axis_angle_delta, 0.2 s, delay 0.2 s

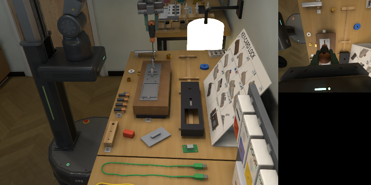R 460 -71 256, 0 0 -100, 100 4 0, 31. Camera 584 -1263 721, -14 81 -56, 99 12 -8

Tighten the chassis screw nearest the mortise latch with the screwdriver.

position: -0.1 0.0 -1.0; rotation: 0.00 0.01 -1.00 14.9; gripper: 2.2
